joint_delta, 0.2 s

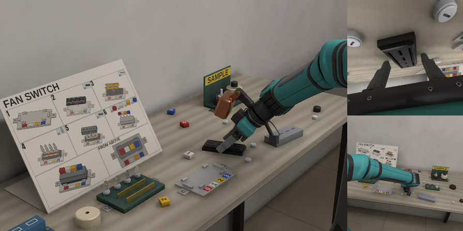R joints 47 -9 130 53 48 -93, 511 -297 23, 66 14 -73, -21 98 0, 66. Camera -122 951 715, 50 -77 -39, -84 -54 -3

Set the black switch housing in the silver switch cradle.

R500502504504496494500
